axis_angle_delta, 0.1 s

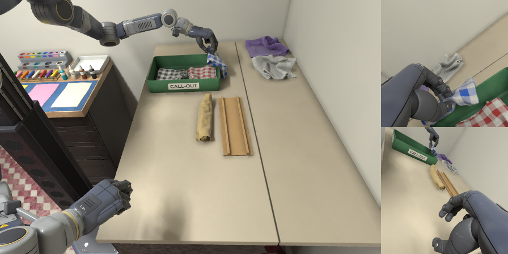R 377 -359 123, 11 34 -93, 52 78 35, 38, tips 15 20 124, 24 73 126, 7 73 125, -10 40 66, -21 39 60. L 623 399 121, 35 -4 -94, -94 5 -35, 0, tips 13 -40 124, 23 -53 125, 6 -55 126, -10 -43 56, -22 -42 51. Base. Camera 602 -631 641, -8 71 -70, 100 4 -7

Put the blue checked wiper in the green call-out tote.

right position: 0.0 0.0 0.0; rotation: 0.98 0.11 -0.15 0.1; gripper: 3.8; thumb: 0.0 0.0 0.0; middle: 0.0 0.0 0.0; ring: 0.0 0.0 0.0; little: 0.0 0.0 0.0
left position: -0.7 0.0 -0.6; rotation: 0.03 0.99 -0.12 0.2; thumb: 0.4 -1.7 -0.7; index: -0.2 0.8 -0.3; middle: -0.1 1.0 -0.5; ring: -0.1 0.0 0.0; little: 0.1 0.1 0.1
